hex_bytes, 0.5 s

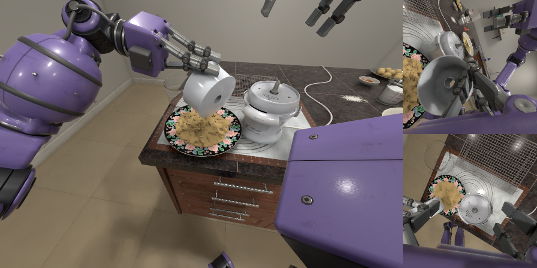R 203 46 397, -22 96 20, 97 20 12, 128. L 21 110 313, 96 26 -10, 23 -96 -17, 4. Camera 1262, 0 72 69, 100 0 0

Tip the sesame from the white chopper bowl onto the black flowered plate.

8008008008008008000016EA8088EBAC1761B93FFF
